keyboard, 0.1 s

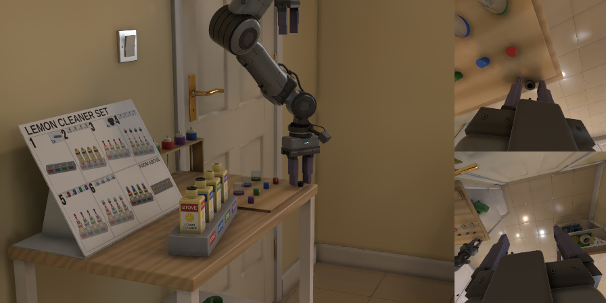R 203 96 2367, 0 100 0, 43 0 90, 94. L 193 479 1854, 0 100 0, 87 0 49, 34. Base. Camera 505, 0 21 98, 100 1 0

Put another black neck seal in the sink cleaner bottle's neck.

L> x21
